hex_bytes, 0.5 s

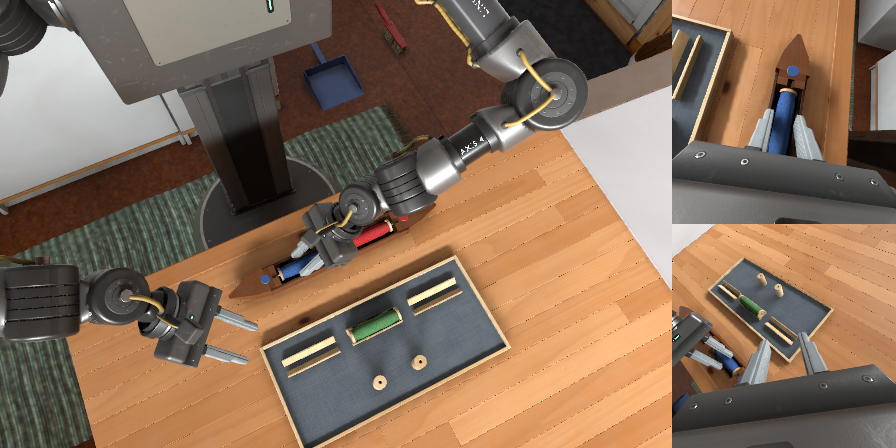R -139 758 116, 69 71 -16, -23 0 -97, 40. L -61 895 289, -55 79 -26, -43 0 90, 29. Base. Camera 935, 0 93 38, 100 0 0

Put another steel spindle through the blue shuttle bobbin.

800800800800800800A3583B80178E7F67F87F8B52800800800
